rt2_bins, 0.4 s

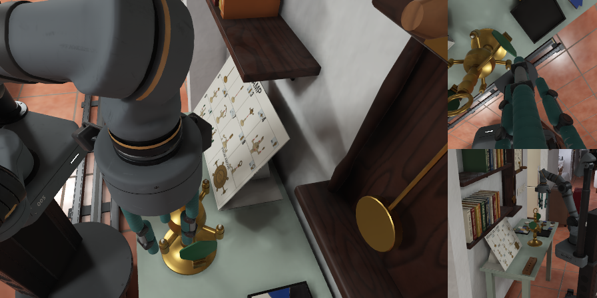R 511 -101 323, 0 1 -100, 52 -85 -1, 41. Base. Camera 617 -273 726, -13 65 -75, 97 25 5

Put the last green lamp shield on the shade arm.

0 79 129 152 128 126 128 58 128 128 128
